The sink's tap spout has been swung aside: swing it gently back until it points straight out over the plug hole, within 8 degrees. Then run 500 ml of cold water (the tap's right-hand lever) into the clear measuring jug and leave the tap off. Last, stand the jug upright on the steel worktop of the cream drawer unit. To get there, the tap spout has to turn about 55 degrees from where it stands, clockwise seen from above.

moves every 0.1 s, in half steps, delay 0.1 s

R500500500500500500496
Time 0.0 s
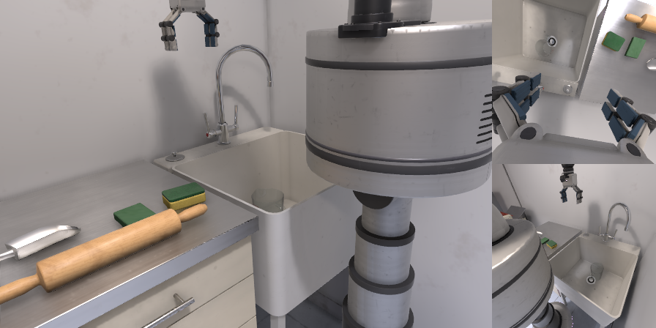C521 R462510510500600500425500434120e515400467

R506498511500496500500
R518492528503490500487
R534486551503482500500
R549478574504476498486
R556476589506472500500
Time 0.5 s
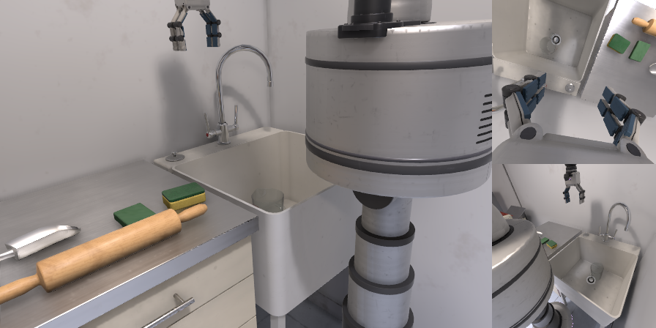C521 R468508518500600502432501427104e518399470

R560474596506468500485
R562478597506468500500
R563480599507468498489
R565486597507468498500
R563490599507466498489
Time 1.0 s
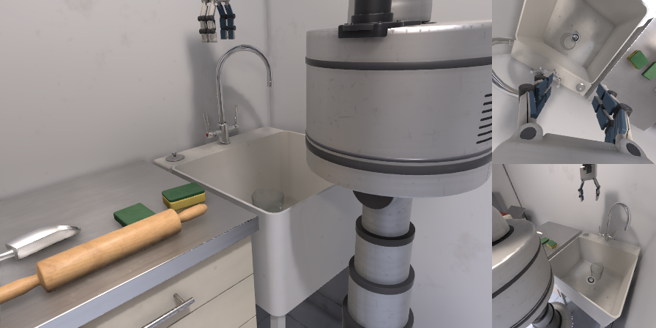C521 R482503541499600506453505412082e526400479

R563496599507466498500
R563498602508466500490
R563500599508466500500
R563500599508466500490
R563500599507468498500
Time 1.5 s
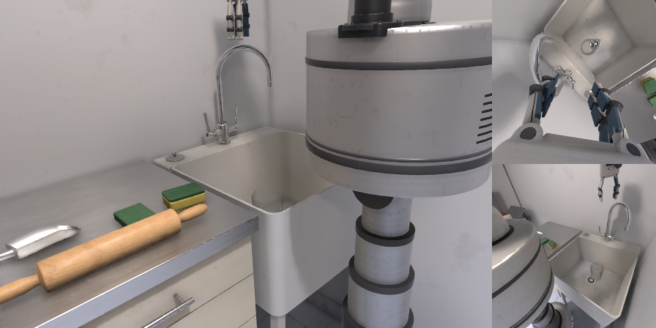C521 R498502565497599511480510403065e533407489

R562504597506468500491
R550520586506472500500
R536548567506480500494
R517568543504490498500
R503574523503496500467
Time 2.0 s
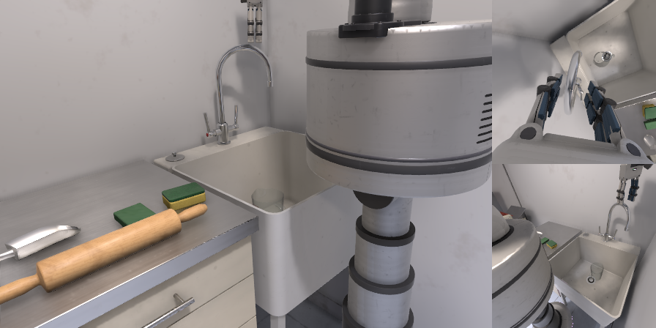C521 R509511583495599513500513401052e538420501

R496566510
R496556507
R496536504
R497518503
hold
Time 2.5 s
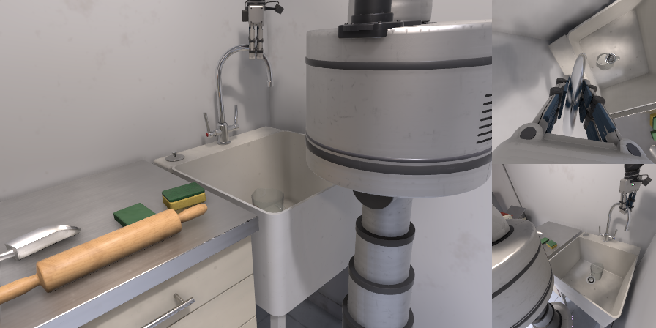C521 R508520585495599514500514401022e537427504

hold
R500502483493510499500
R499502466486518498500
R497502453482526496500
R494500451480530495500
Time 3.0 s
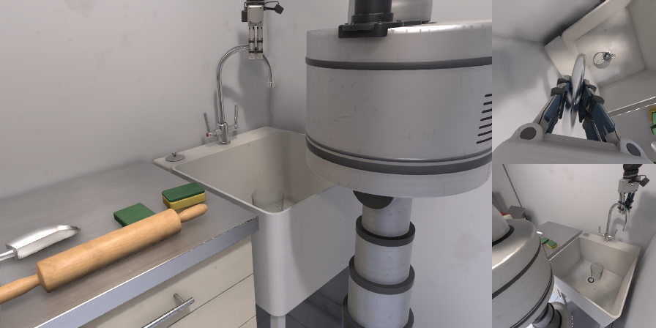C521 R508521580497600508491508401022e536426503

R493500449484534496500
R489500451489534497500
R486500454494534500500
R485500455497536500500
R482498458499536499500
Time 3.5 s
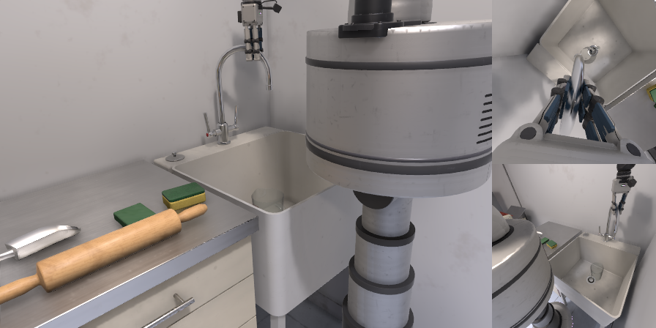C521 R505521568500600501461501408022e534421500

R481498459499536499500
R476498461500536500500
R475498462499536501500
R472498463499536501500
R471498467500536500500
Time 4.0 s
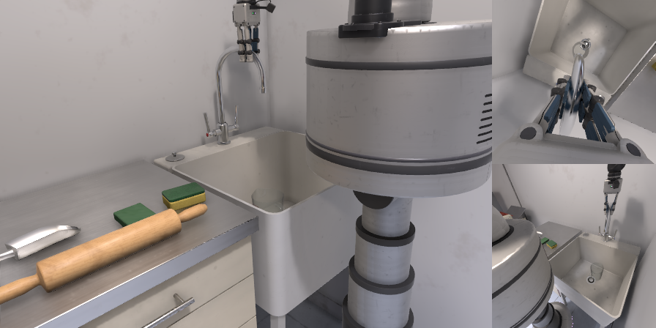C521 R500521559500600500436500423022e531416495

R472498471500532500500
R475498477499528499500
R484498485
hold
hold
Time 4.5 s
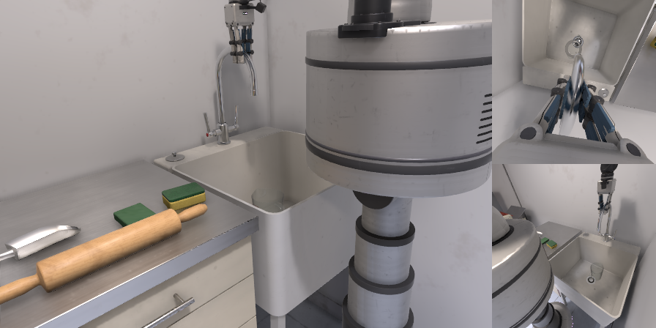C521 R496521555500600500424500434022e529414493

hold
R500498500500500500500
R500498500500500500518
hold
hold
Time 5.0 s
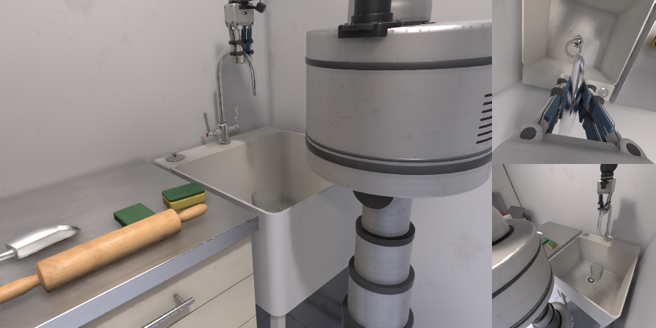C521 R496520555500600500425500434028e529414493

hold
hold
hold
R503500497500500500505
R512494484
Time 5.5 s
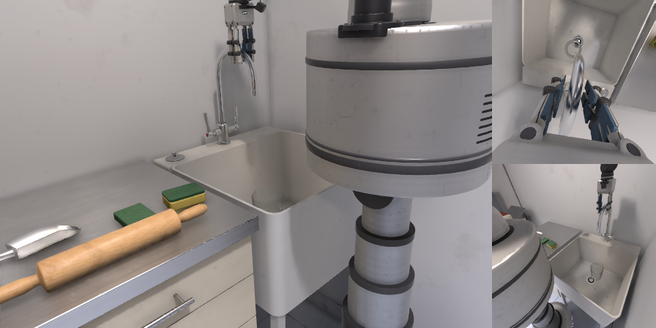C521 R496521554500600500425500434042e529414493

R529486467500500500510
R550476445
R565474435501500501504
R581488455503500506500
R592510488504500510500
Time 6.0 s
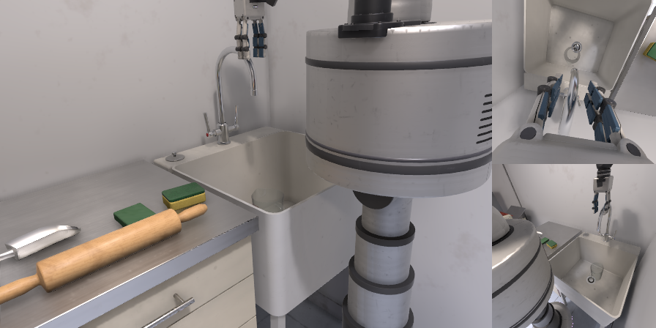C521 R508516543499600502425500434053e536401485

R589536532506498514500
R577554559507496515495
R559568575512496517500
R539578575515496519493
R513588570518496525500
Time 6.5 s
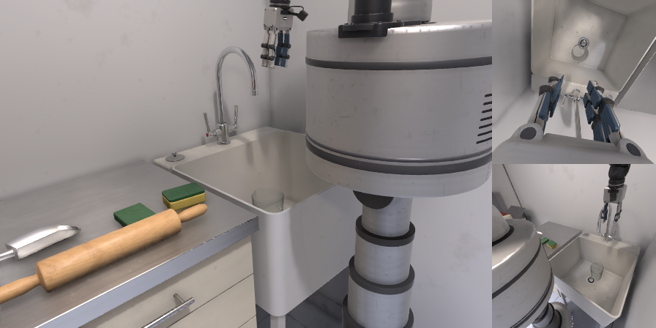C521 R524529555485599509427495432045e547407494

R489596564518496528500
R468600557518496528500
R452600548519496526500
R443598545519496526500
R442596544519496526497
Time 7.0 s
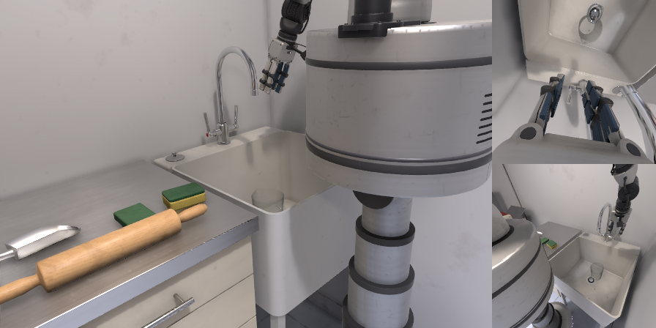C521 R516555570462590522431489428045e549428507

R438590545519496526500
R433580547516496524500
R426554551512496517500
R422532553507498510500
R430512544
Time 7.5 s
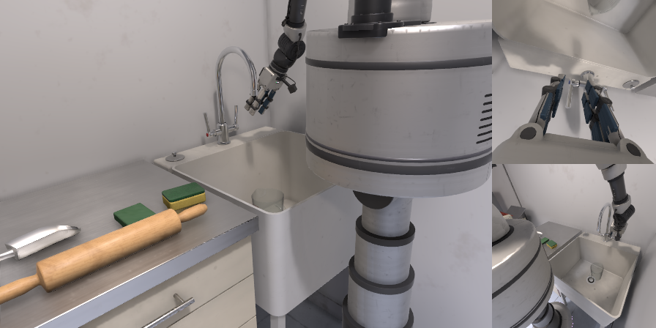C521 R501569581450582529435486425043e545451512

R446504534
R468498519
R483498509
hold
hold
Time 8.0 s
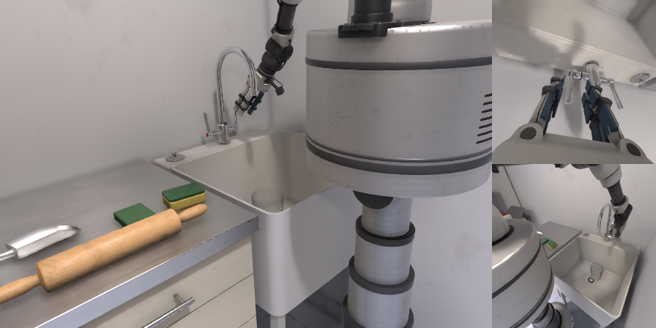C521 R495569585450581529435487425043e542457512

R499500501
hold
hold
R488500513500500500495
R478500526500500500491
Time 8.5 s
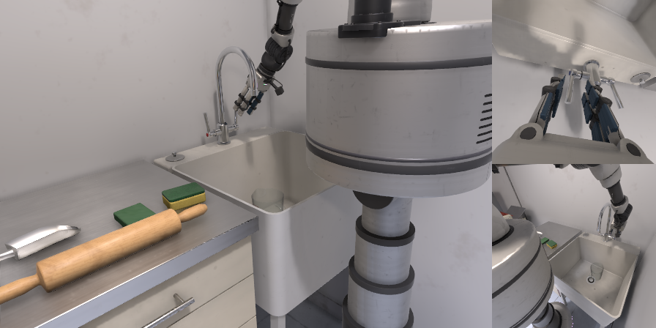C521 R494569585450581529435487425043e541458512

R471500533
R474498530
R484498520
hold
hold
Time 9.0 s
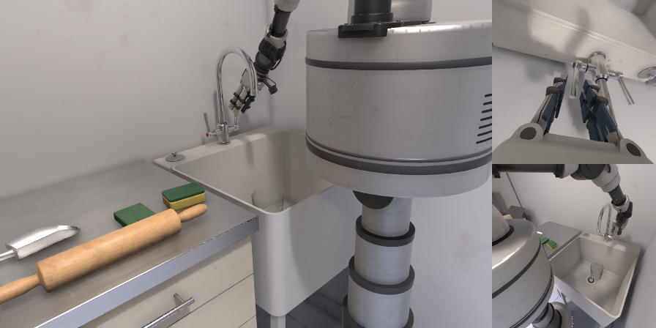C521 R490569591450581529435486425034e540465511

R500498500501500501466
hold
R500500500
hold
hold
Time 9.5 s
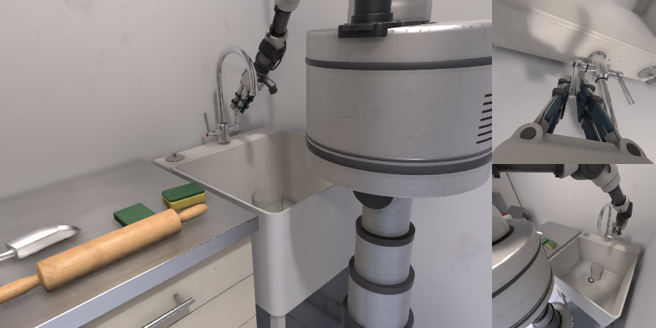C521 R490569591449581529435486425013e540465512

hold
hold
hold
R501500499499500499500
R510500490497500497500
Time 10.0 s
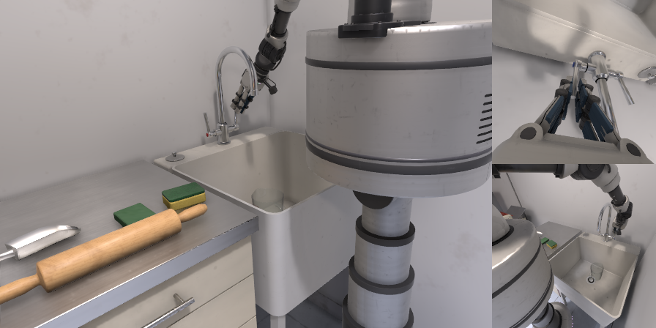C521 R490569591449581529435487425012e540464512

R519502480494500494500
R532506467491498492500
R538512457488498489500
R540520455484498488500
R538528457484500488500
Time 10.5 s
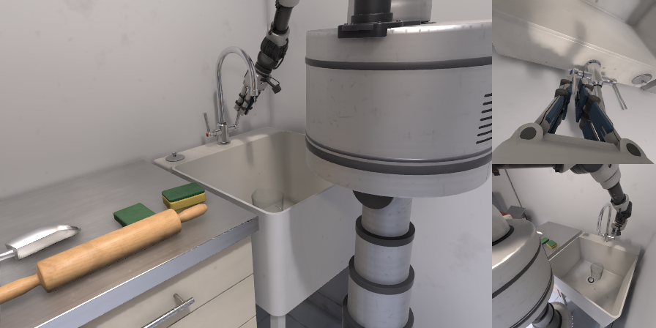C521 R495570585455585526435488425013e540459512

R537536458483498486500
R536544459483496486500
R530548465484496488500
R526552470484498488500
R521550478486498489500
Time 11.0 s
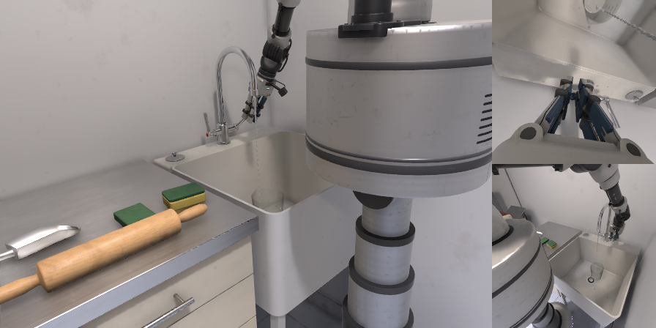C521 R502579577464592516434487426013e541461512

R515546484488498489500
R508532491
R506520494
hold
hold
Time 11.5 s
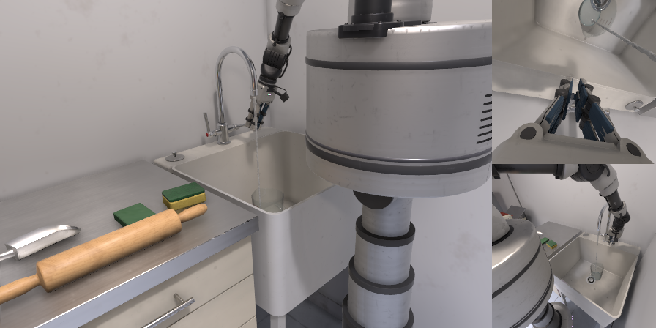C521 R503583576467593513434487426012e540466512

hold
hold
hold
hold
hold
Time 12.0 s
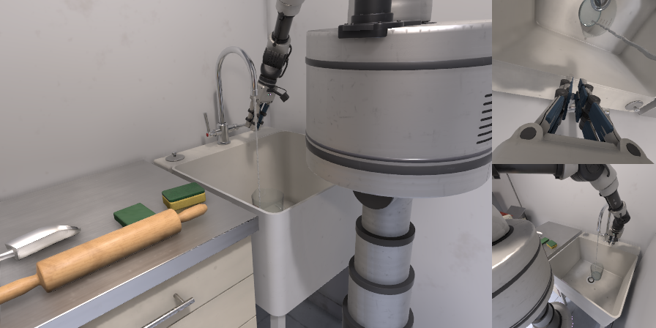C521 R503583576467593513434487426012e540466512

hold
hold
hold
hold
hold
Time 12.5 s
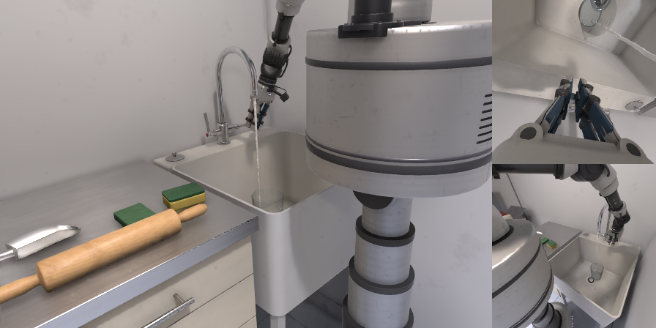C521 R503583576467593513434487426012e540466512

hold
hold
hold
hold
hold
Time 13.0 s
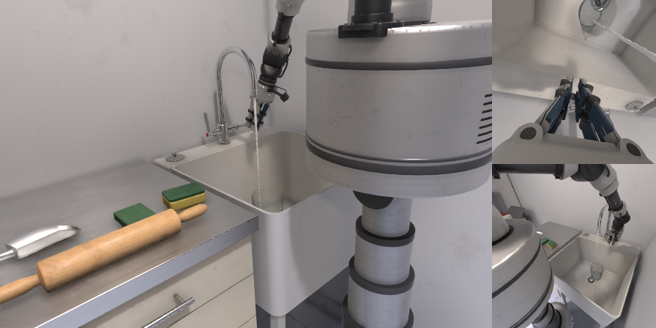C521 R503583576467593513434487426012e540466512

hold
hold
hold
hold
hold
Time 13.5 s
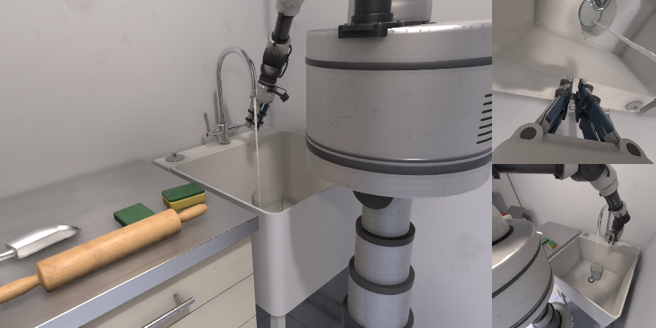C521 R503583576467593513434487426012e540466512

hold
hold
hold
hold
hold
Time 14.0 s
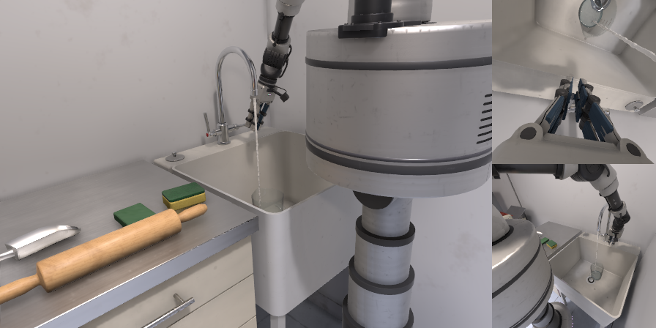C521 R503583576467593513434487426012e540466512

hold
hold
hold
hold
hold
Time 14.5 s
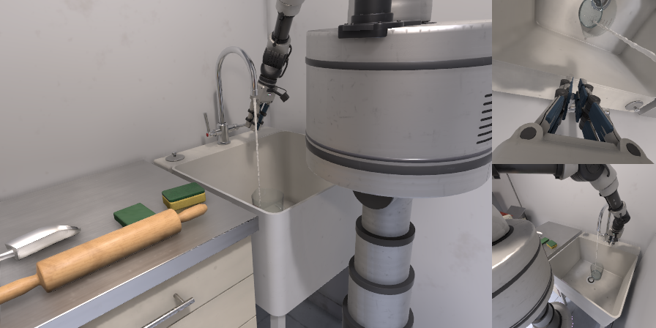C521 R503583576467593513434487426012e540466512

hold
hold
hold
hold
hold
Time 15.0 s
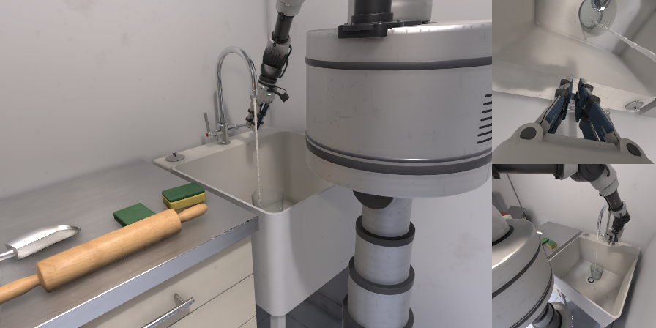C521 R503583576467593513434487426012e540466512

hold
hold
hold
hold
hold
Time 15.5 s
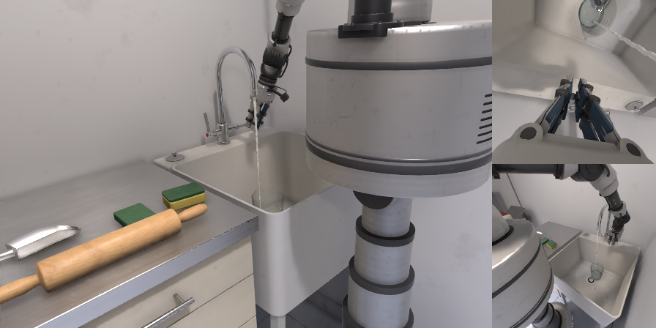C521 R503583576467593513434487426012e540466512

hold
hold
hold
hold
hold
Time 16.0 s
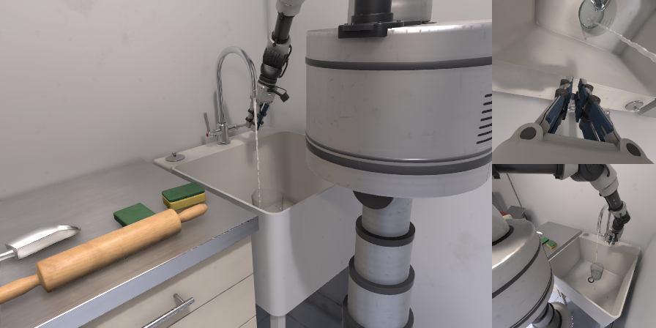C521 R503583576467593513434487426012e540466512

hold
hold
hold
hold
hold
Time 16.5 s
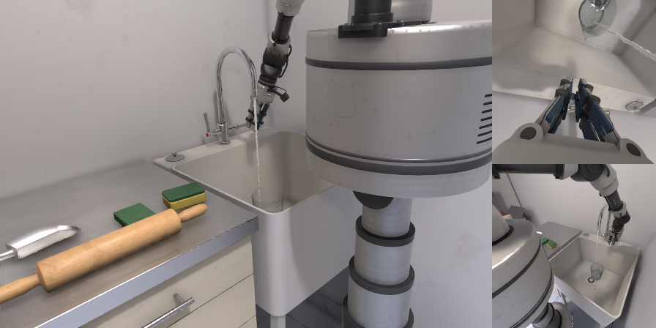C521 R503583576467593513434487426012e540466512

hold
hold
hold
hold
hold
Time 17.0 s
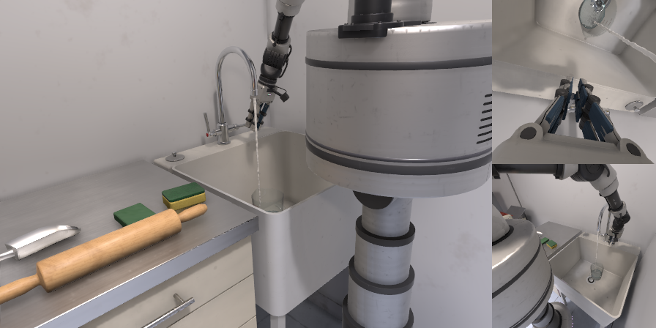C521 R503583576467593513434487426012e540466512

hold
hold
hold
hold
hold
